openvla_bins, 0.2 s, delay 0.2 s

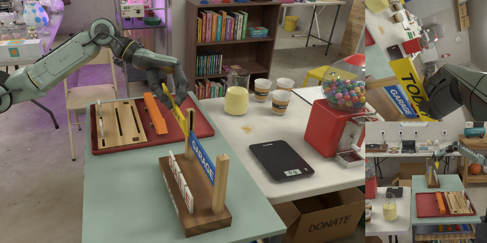R -24 -55 803, 31 95 -3, 94 -30 17, 3, tips 20 43 148, 28 64 150, 5 64 150, -16 59 146. Base. Camera 650, 1 -85 -52

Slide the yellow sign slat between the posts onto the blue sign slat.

153 136 107 129 131 125 1 128 128 128 128 128 128 128 128 128 128 128 128 128 128 128
